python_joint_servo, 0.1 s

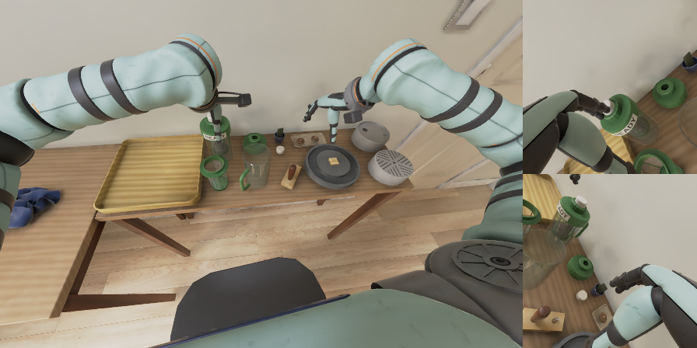R joints 46 78 -22 129 101 -92 65, 442 -247 253, -1 0 -100, 94 35 0, 81, tips 13 -10 103, 18 89 104, 3 90 105. L joints 91 38 -63 108 97 -118 124, 493 15 261, 0 0 -100, -100 0 0, 81, tips 13 10 103, 18 -89 104, 3 -90 105. Torso joints 268. Base. Camera 124 -17 563, 55 -13 -83, -21 -98 2
right.servo_j([0.809, 1.366, -0.377, 2.248, 1.765, -1.606, 1.139])
right.gripper.move(0.081)
right.move_thumb(0.013, -0.010, 0.103)
right.move_index(0.018, 0.089, 0.104)
right.move_middle(0.003, 0.090, 0.105)
left.servo_j([1.592, 0.669, -1.095, 1.885, 1.701, -2.066, 2.160])
left.gripper.move(0.081)
left.move_thumb(0.013, 0.010, 0.103)
left.move_index(0.018, -0.089, 0.104)
left.move_middle(0.003, -0.090, 0.105)
torso.move(0.268)
base.move(0.000, 0.000, 0.000)

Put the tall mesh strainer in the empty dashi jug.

right.servo_j([0.805, 1.377, -0.370, 2.263, 1.768, -1.604, 1.148])
left.servo_j([1.597, 0.675, -1.098, 1.902, 1.709, -2.072, 2.177])
base.move(0.029, -0.004, -0.017)
